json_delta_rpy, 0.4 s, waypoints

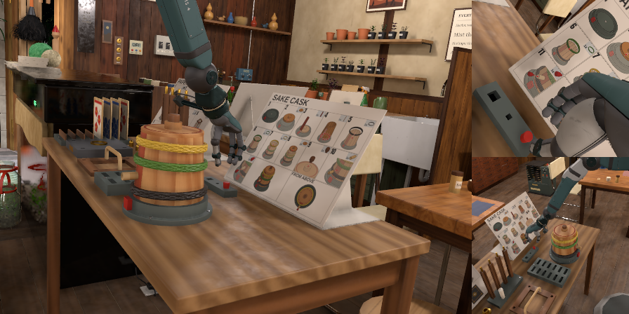R 620 347 93, 1 -3 -100, 84 54 0, 34, tips 15 22 125, 21 71 126, 4 71 125. Base. Camera 360 -691 323, 26 94 -20, 96 -25 9

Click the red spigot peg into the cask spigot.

{"arm": {"position": {"x": 8.5, "y": -2.8, "z": -16.7}, "rotation": {"roll": 1.3, "pitch": 1.1, "yaw": -2.7}, "thumb": {"thumb_x": 0.0, "thumb_y": 0.1, "thumb_z": 0.0}, "index": {"index_x": -0.1, "index_y": 0.6, "index_z": 0.0}, "middle": {"middle_x": 0.0, "middle_y": 0.1, "middle_z": 0.0}}}
